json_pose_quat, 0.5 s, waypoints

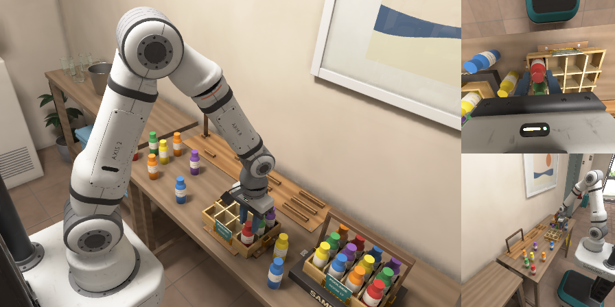R 416 -143 102, 0 0 -100, -1 100 0, 33. Base. Camera -86 -542 793, 58 57 -58, 73 -69 6
{"arm": {"position": [0.416, -0.143, 0.102], "rotation": [0.001, -0.007, 1.000, -0.002], "gripper": 0.033}, "base": [0.000, 0.000, 0.000]}

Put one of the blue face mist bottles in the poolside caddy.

{"arm": {"position": [0.399, -0.216, 0.129], "rotation": [0.006, -0.007, 1.000, -0.002], "gripper": 0.046}, "base": [0.000, 0.000, 0.001]}
